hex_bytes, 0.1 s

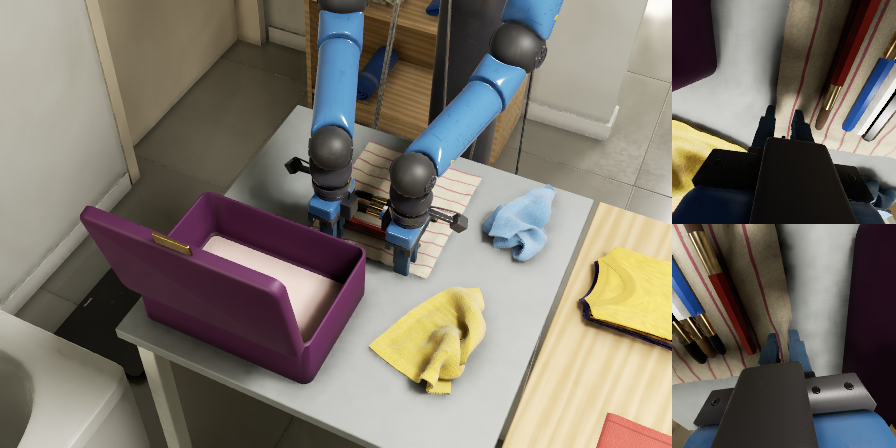R -11 1212 1079, 1 100 0, -45 1 -89, 18. L 124 1212 1013, 0 100 0, 45 0 89, 26. Base. Camera 1225, 0 74 67, 100 0 0

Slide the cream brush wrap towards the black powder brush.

800800800800800800E1C800800800800800800CFB800800800
